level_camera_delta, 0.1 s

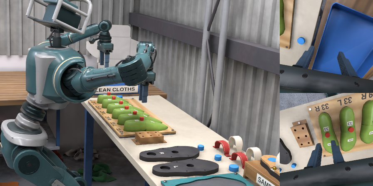R 39 483 1824, 0 100 0, -34 0 94, 24. L -169 463 2442, 1 100 0, -43 0 90, 60. Base. Camera 633, 1 24 97, 100 -5 0

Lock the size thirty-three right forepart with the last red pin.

R510474469500500500534 L500500500 B500500500
